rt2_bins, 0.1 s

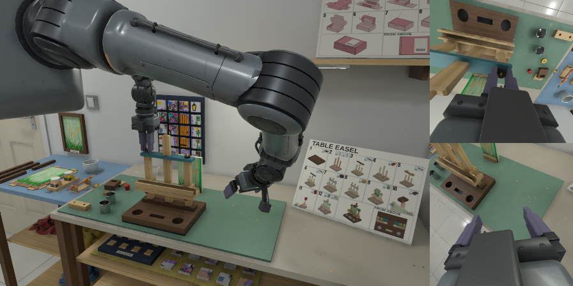R 487 -238 204, 28 68 -68, 93 -38 0, 94. L 409 174 268, 0 0 -100, -43 90 0, 20. Base. Camera -152 -757 605, 68 68 -29, 71 -71 0

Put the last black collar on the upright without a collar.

0 128 128 128 128 128 128 1 128 128 126 128 128 128 254 128 128 128
